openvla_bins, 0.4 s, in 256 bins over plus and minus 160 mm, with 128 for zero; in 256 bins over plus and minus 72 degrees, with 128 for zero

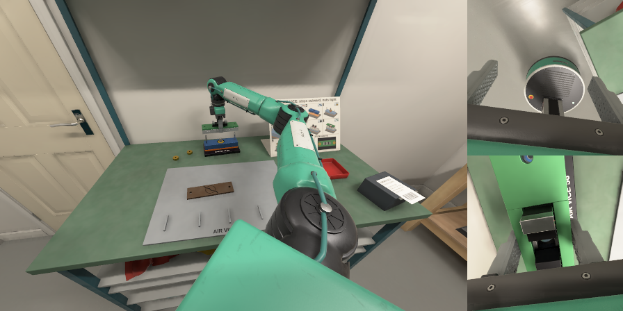R -73 -149 831, 1 81 58, 21 57 -80, 56. L -634 112 154, 0 81 59, 53 -50 69, 110. Base. Head -58 36. Camera 508, 0 -81 -59

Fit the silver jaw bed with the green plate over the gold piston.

128 131 131 128 128 128 106 128 128 128 128 128 128 255 128 128 128 128 128
